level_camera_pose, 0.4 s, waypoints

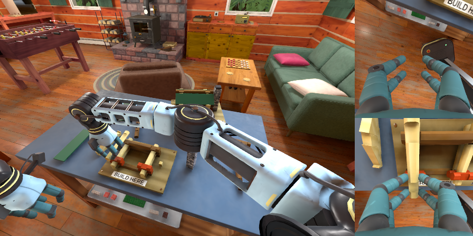R -255 471 322, 0 100 0, 96 0 -27, 16, tips 19 -17 130, 19 15 131, -19 16 130, -19 -16 131. L -351 432 123, 0 100 0, 100 0 2, 31, tips 18 24 131, 19 -23 131, -19 -24 131, -19 24 131. Base. Head -23 42. Camera 571, 0 67 74, 100 0 0
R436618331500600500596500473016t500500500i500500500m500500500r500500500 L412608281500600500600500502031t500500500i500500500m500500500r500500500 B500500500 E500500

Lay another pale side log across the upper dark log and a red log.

R437618331500600500596500473001t500509497i500485494m500487495r500514495 L412608281499600500600501502032r500501500
